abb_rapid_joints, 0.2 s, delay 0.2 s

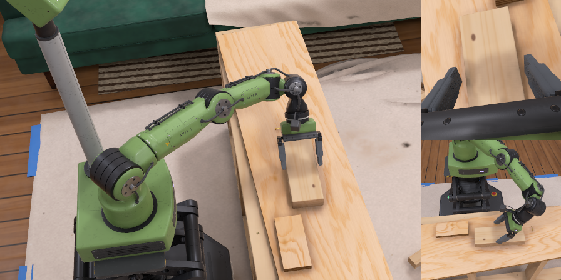R joints -39 87 -27 32 35 83 -90, 509 136 639, -2 -62 -79, -100 2 0, 94. Torso joints 10. Camera 295 -987 2220, -2 62 -78, 99 -10 -10
MoveAbsJ [-38.9,87.1,-26.9,31.7,34.7,83.0,-90.4], vmax, fine, tool0;
g_MoveTo 94.0;
Set_torso [9.9];

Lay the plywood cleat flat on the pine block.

MoveAbsJ [-34.2,71.0,-10.7,63.9,47.7,57.3,-98.4], vmax, fine, tool0;
